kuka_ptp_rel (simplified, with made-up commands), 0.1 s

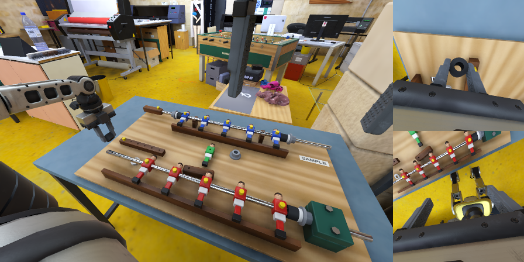R joints 139 8 -88 91 -41 97 -94, 277 37 417, 0 0 -100, 0 -100 0, 110. L joints 94 95 -106 79 97 -80 77, 311 598 82, 0 -9 -100, 100 6 0, 33. Torso joints 400. Base. Head 33 39. Camera 112 46 485, 65 42 -63, 54 -84 0

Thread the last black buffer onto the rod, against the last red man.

L: PTP_REL {A1 -1.10, A2 -0.19, A3 -1.67, A4 -5.29, A5 9.16, A6 -2.00, A7 -5.00}
L: GRIP(0.0)
